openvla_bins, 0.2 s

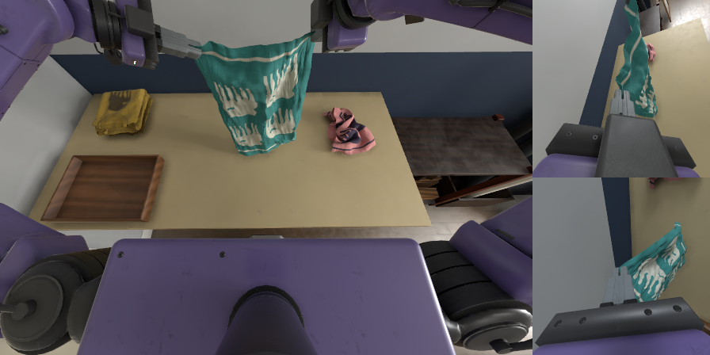R 104 -282 347, -11 -39 91, 9 91 40, 2. L -154 -269 374, 76 -15 63, 3 98 20, 2. Base. Head 0 66. Camera 1480, 0 -41 -91

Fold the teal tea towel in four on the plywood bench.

127 131 132 124 118 136 0 125 124 121 148 119 128 0 128 128 128 128 128
